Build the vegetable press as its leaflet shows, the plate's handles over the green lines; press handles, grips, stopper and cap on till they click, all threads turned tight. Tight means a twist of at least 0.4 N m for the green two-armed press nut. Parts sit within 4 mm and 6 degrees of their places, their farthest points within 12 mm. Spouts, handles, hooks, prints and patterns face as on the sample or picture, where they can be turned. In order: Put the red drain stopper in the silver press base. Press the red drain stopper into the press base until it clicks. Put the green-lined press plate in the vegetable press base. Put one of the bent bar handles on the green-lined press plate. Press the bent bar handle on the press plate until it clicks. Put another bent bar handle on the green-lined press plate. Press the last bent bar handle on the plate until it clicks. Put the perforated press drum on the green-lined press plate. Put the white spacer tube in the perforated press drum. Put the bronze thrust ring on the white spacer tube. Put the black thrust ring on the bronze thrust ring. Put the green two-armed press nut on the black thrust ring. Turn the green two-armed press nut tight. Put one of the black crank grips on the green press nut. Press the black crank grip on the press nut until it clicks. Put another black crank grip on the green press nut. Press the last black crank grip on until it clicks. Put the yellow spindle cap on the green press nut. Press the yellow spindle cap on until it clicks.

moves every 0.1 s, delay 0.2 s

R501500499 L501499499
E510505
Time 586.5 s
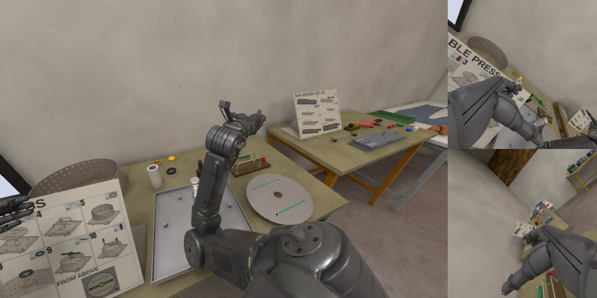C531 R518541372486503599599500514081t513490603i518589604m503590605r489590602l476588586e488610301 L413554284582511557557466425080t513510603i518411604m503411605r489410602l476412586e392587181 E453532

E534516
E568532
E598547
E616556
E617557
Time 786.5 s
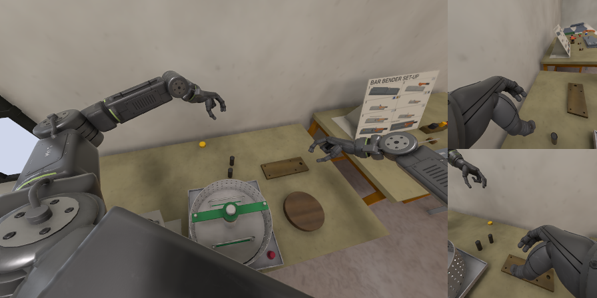C551 R583613332444582487477499597033t513517604i520563605m505563605r492534555l482533550e622570241 L491596372543588479448505414046t511490603i520432606m505432605r492466555l482468550e406566310 E521552

R440531512502492497500r499500500 L455503518491502491500t501499501m501500500e504504502
R441530512501492497500 L471501511
R441530512501492497500e470515536
R440530511501492497500e467515536
R440530511502491497500e463515535
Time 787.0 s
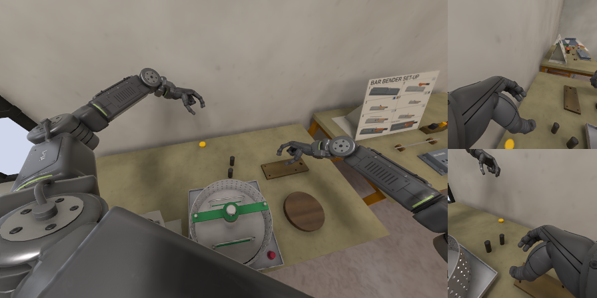C551 R560625336449584483467499594038t513514604i520564605m505565605r492534555l482533550e613577254 L471598381554577467446501416045t512490604i520432606m505432605r492466555l482468550e404567308 E521552

R440530512502492497500
R441531512502492497500
R441531512502492497500
R442531511502492496500
R448530510501492497500
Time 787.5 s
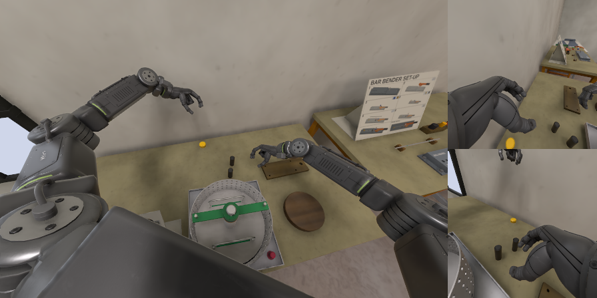C551 R533639342455587478454499589038t513514604i520564605m505565605r491534555l482533550e598583267 L469598382555576465446500416045t512489604i520432606m506432605r492466555l482468550e404567308 E521552

R456529508501494497500
R470529505
R482529502
R492521500
R498511499501500500500
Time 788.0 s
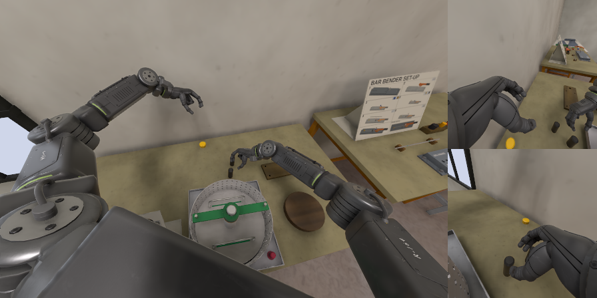C551 R514651346461588474446500584038t513514604i520564605m505565605r491534555l482533550e577590276 L469598381555576465446500416045t512489604i520432606m506432605r492466555l482468550e405567308 E521552

L501499498
hold
hold
hold
hold
hold
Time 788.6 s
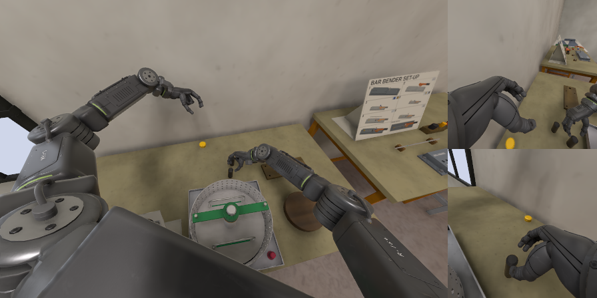C551 R511658347461589475445500584038t513514604i520564605m505565605r491534555l482533550e571593276 L469598381555576465446500416045t512489604i520432606m506432605r492466555l482468550e405567308 E521552

R502498497 L502499498
L503499497
hold
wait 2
R497505497
R495511496
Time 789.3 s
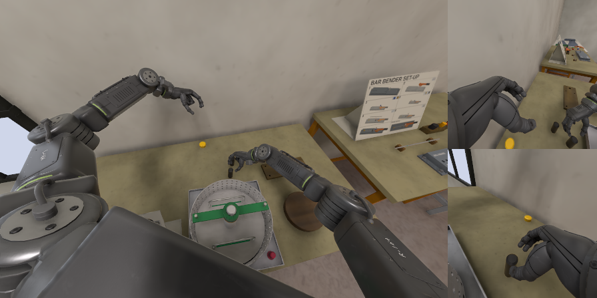C551 R512657346461589475445500584038t513514604i520564605m505565605r491534555l482533550e572593276 L470598381555576465446500416045t512489604i520432606m506432605r492466555l482468550e404567308 E521552

R494515495
R495515495t500502500i500497500m500498500
R496515495t500505500i500495500m500496500
R496513496
R498509497t500504500i500495500m500496500
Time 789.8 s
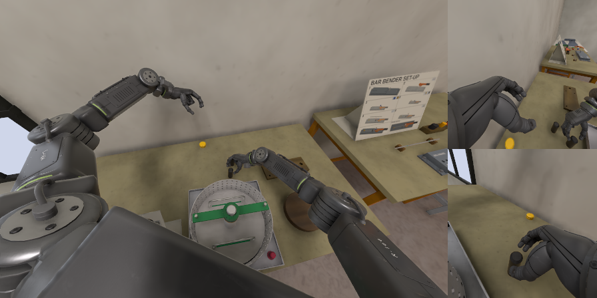C551 R510662346461589475445500584037t513514604i520564605m505564605r491534555l482533550e569595275 L470598381555576465446500416045t512489604i520432606m506432605r492466555l482468550e404567308 E521552

Rt500503500i500495500m500496500
Rt500503500i500495500m500496500
Rt500503500i500495500m500496500
Rt500503500i500495500m500496500
Rt500499500i499500500m500496500
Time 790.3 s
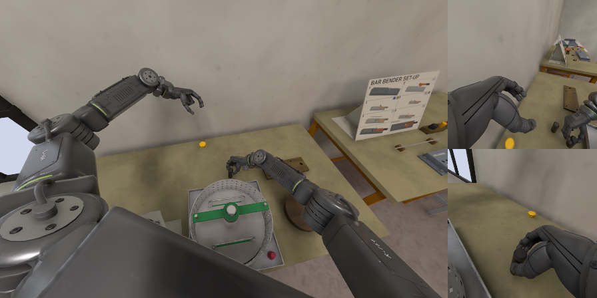C551 R509666345461589475445500584025t513520604i520556605m505558605r491534555l482533550e566597275 L470598381555576465446500416045t512489604i520432606m506432605r492466555l482468550e405567308 E521552

Rt500502500i500498500m501500500
Rt501509498i499496499m500498499r500500499l501500499
R501495498t501516496i499493498m500496498r500500497l501500498e503495504
R501488498t501512497i499494498e509493504
R501477498500499500500t501512497i499493498m500494498l501500498
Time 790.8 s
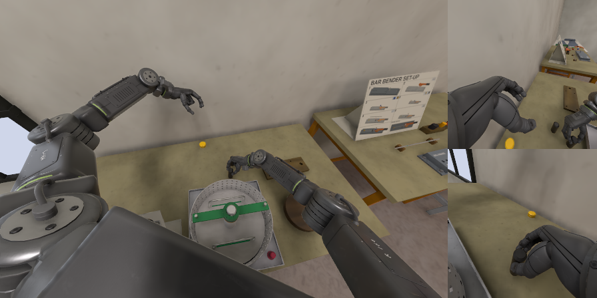C551 R509666345461589475445500584021t513521604i520554606m505555605r491534555l482533549e566597275 L470598381555576465446500416045t512489604i520432606m506432605r492466555l482468550e404567308 E521552

R500466498500497500500r500500498l501500498
R501454498500495500500t501513497i499492498r500500498
R500444498500494500500t501515496m499493497r500500498l500500498
R498438494500493500500t502516495i499491497m499492497r500500498l500500498e525470509
R495437487500492500500r500500498e525468508
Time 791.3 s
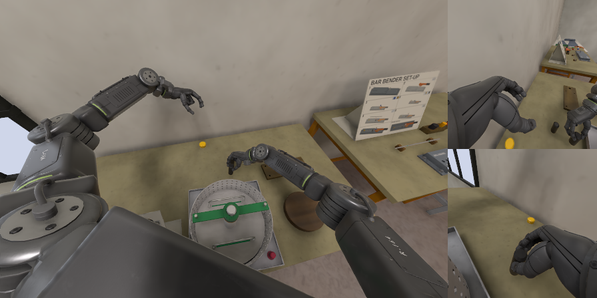C551 R509656345462589474443500582020t513522604i520553605m505555605r492533552l483533546e573592276 L470598381555576465446500416045t512489604i520432606m506432605r492466555l482468550e404567308 E521552

R490440478500489500500r500501498l500501499
R485446468499484500500
R480455458499481500500
R477463451499479501500
R475468447499479501500t502516496r500501499l500501499e506489501
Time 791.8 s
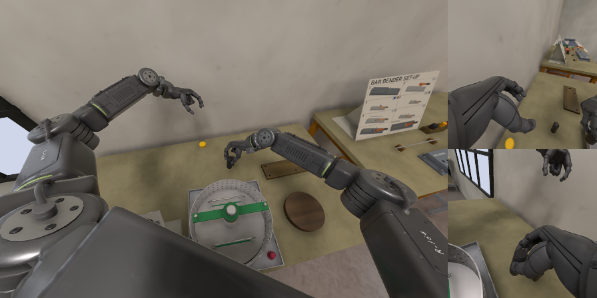C551 R505630338468589469431500572019t513522604i520552605m505555605r492534549l482534544e583580279 L470598381555576465446500416045t512489604i520432606m506432605r492466555l482468550e404567308 E521552

R474472444499479501500e504489502
R473473443500479500500
R473474443500479500500
R473473443500480501500r500501499
R472473443499480501500
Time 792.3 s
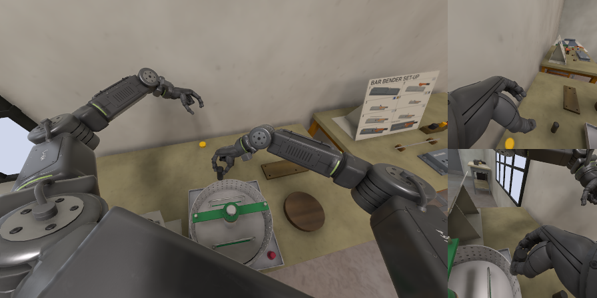C551 R495617316478589461413500549019t513522604i520552605m505555605r492535548l482535543e586575279 L470598381555576465446500416045t512489604i520432606m506432605r492466555l482468550e404567308 E521552

R472473443499479501500e486491510
R473474444499478500500
R474478447499479500500
R477482452499481500500
R482493461499486500500
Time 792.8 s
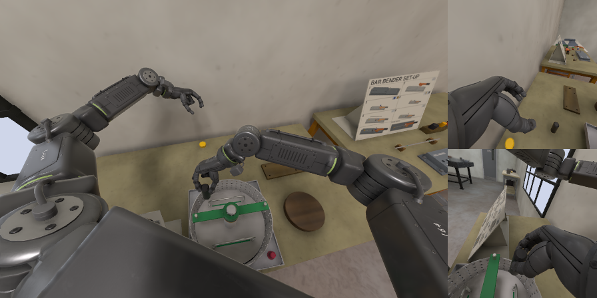C551 R485607293490589456402500522019t513522604i520552605m505555605r492536547l482535543e583570283 L470598381555576465446500416045t512489604i520432606m506432605r492466555l482468550e404567308 E521552

R488506473500491501500
R494513483
R498510492
hold
R500501498
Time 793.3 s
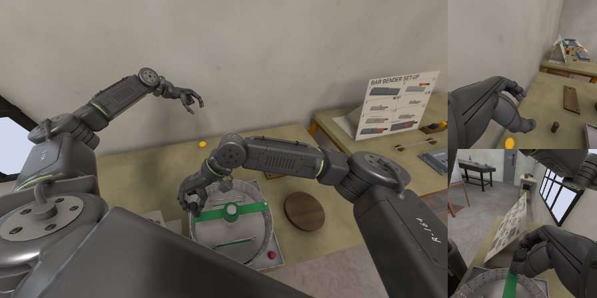C551 R479607281497589454400500506019t513522604i520552605m505555605r492536547l482535543e576571285 L470598381555576465446500416045t512489604i520432606m506432605r492466555l482468550e405567308 E521552

hold
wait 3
R500502498
R498506498501500499500
R498509498502500499500
R498510499
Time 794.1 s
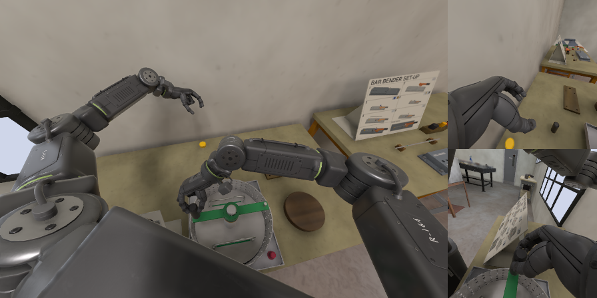C551 R479607280497589454400500506019t513522604i520552605m505555605r492536547l482535543e576572285 L470598381555576465446500416045t512489604i520432606m506432605r492466555l482468550e405567308 E521552

R500511499
R501512498
R501513498
R501513498t501513497i499494498m500495498
R501509499t500504499i500498499m500498499e499503499
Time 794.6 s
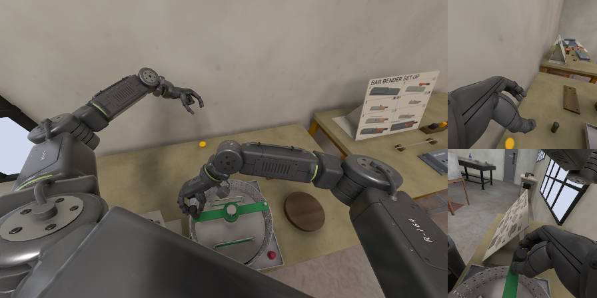C551 R478612280498590456400500506019t513522604i520552605m505555605r492536547l482535543e575574284 L470598381555576465446500416045t512489604i520432606m506432605r492466555l482468550e405567308 E521552

Rt500499500i500501500m500501500e500499500
R502501499t500499500i500501500m500501500
Rt500498500i500502500m500502500
Rt500498500i500502500m500503500
Rt500495500i500507500m500506500r500499501l500500501
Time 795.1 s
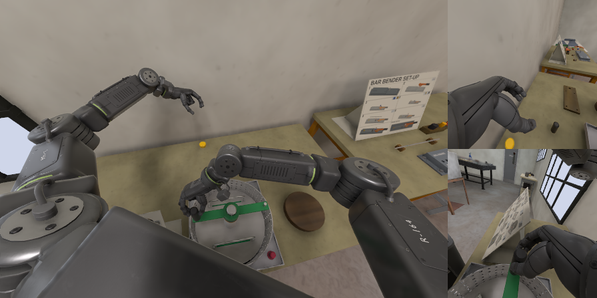C551 R478616281497590456400500506022t513520604i520554605m505556605r492536547l482535543e575575284 L470598381555576465446500416045t512489604i520432606m506432605r492466555l482468550e405567308 E521552

R501500498t500496500i500508500r500499504l500499503
Rr500499503
Rr500499506l501499504
Rl501499503
Rl500499503
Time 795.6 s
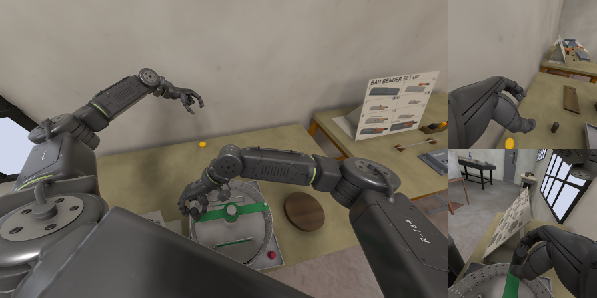C551 R478616280498590456400500506033t513516604i520561605m505562605r492535550l482534545e575575284 L470598381555576465446500416045t512489604i520432606m506432605r492466555l482468550e405567308 E521552

R501495499t500501500r500500502
R501486499
R500481498503500500500l501500501
R500481496509500500500
R499484495514500499500t500505500i499495500m501496501
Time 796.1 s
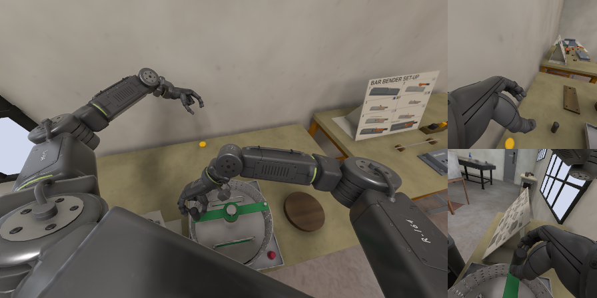C551 R479615280498590456400500506034t513516604i520563605m505562605r492534555l482533549e576575284 L470598381555576465446500416045t512489604i520432606m506432605r492466555l482468550e405567308 E521552

R500487495517500499500
R500491495515500499500i500495500m500496500
Rt500504500i500495500m500494500
R500499497t500504500i500495500m500494500
Ri500495500m500495500
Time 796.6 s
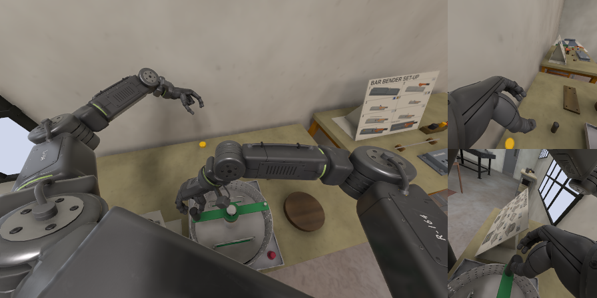C551 R478608280498596472400500506025t513521604i520558605m506558606r492534556l483533550e576567286 L470598381555576465446500416045t512489604i520432606m506432605r492466555l482468550e405567308 E521552

R501501499t499504500i500495500m500494500
R501501499t499504500i500495500m500494500
Rt500504500i500495500m500494500
R501501498t500505500i500494500m500494500
Rt500505500i500494500m500494500
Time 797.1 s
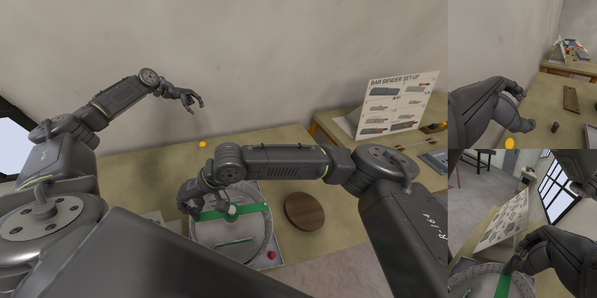C551 R478608280499597475400500506012t512526604i520551605m505550606r492534556l483533550e576566286 L470598381555576465446500416045t512489604i520432606m506432605r492466555l482468550e405567308 E521552

R501501498t500505500i500494500
R500503498t500505500
R500506498t500505500
R501509498t500502499i499498499m500499499
R501511498t501508497i499495498m500497499r500500499l500500499
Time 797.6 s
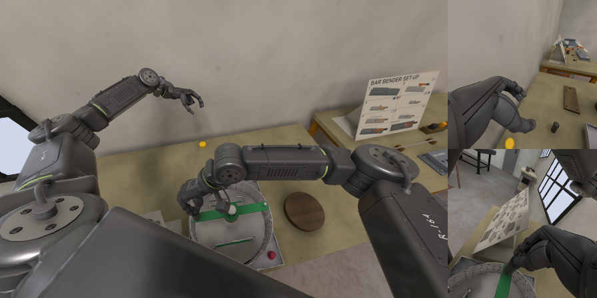C551 R478609280498597475400500506000t513532605i520544606m505542606r492534556l483533550e576567286 L470598381555576465446500416045t512489604i520432606m506432605r492466555l482468550e405567308 E521552

R502513498t500505498i499497499m500498500r500500498l500500498 L501499499
R503515499t501508498i499497499r500500497
R503516499t501514495i498494498m499495499l500500498
Rt502519492i498492496m499493497r500500498l500500498
Rr500500498
